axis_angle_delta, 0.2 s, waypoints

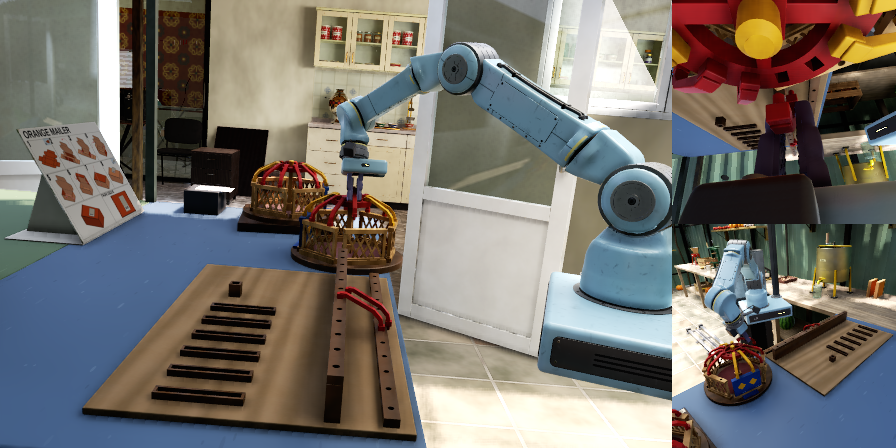R 637 -189 170, -16 34 -93, -90 -43 0, 9. Base. Camera 188 1093 393, 35 -91 -21, -93 -37 7

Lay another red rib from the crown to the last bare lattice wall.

position: -0.2 0.4 -0.6; gripper: 0.0
base: 0.0 0.0 0.0
